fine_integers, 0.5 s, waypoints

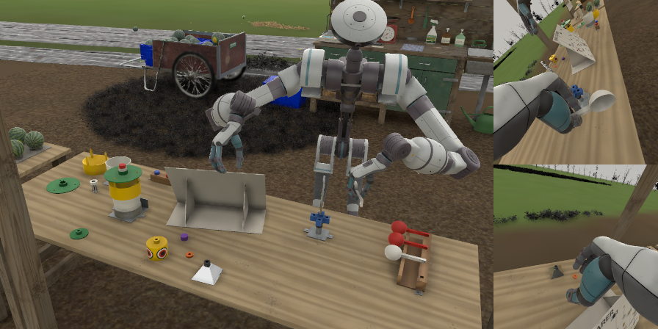R 745 -420 342, 26 26 -93, 70 -71 -1, 50, tips 21 23 153, 30 93 154, 6 93 154. L 558 77 184, 2 0 -100, -27 96 0, 6, tips 21 -44 152, 30 -70 155, 6 -71 154. Base. Camera 2161 -45 1085, -87 -19 -45, -22 98 1
74539,-42022,34173,-27293,-11114,-5210,5012,2107,2281,15282,2971,9324,15437,597,9342,15404,55800,7667,18446,-4327,30954,38,613,2136,-4431,15246,2955,-7023,15462,574,-7144,15399,0,0,0

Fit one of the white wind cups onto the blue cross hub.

74582,-42069,34143,-27278,-11112,-5224,5026,2102,2269,15280,2968,9345,15440,596,9383,15430,54919,-5174,16988,1054,31342,-104,0,2459,-7034,14213,2901,-5283,14773,677,-6300,15039,2,-2,2
